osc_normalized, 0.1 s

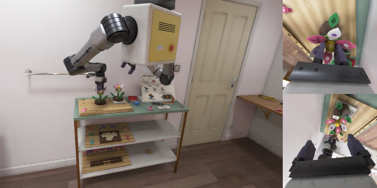R 408 -225 1024, 38 26 -88, -92 7 -38, 94. L 491 -20 869, 0 0 -100, 52 -86 0, 30. Base. Camera -567 759 1280, 59 -74 -32, -76 -64 8

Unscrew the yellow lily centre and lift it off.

[0.000, 0.000, 0.000, 0.000, 0.000, 0.000, -1.00, 0.006, 0.003, -0.001, -0.004, 0.011, -0.333, 0.36, 0.000, 0.000, 0.000]
